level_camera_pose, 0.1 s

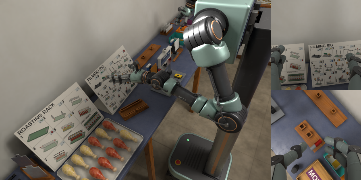R 279 753 1488, -43 89 -12, -35 -5 94, 37, tips 0 -27 145, 12 26 146, -12 26 146. L -142 617 774, -80 18 57, 59 11 80, 126, tips 0 75 145, 12 -74 147, -12 -74 147. Base. Camera 1000, -8 69 72, 99 11 0
R570688622457589488465495594037t500500500i500500500m500500500 L465654444420518557559511580126t500500500i500500500m500500500 B500500500

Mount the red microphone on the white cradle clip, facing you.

R569699623454589499490496599037m500499500 L465654443420518557559511580126
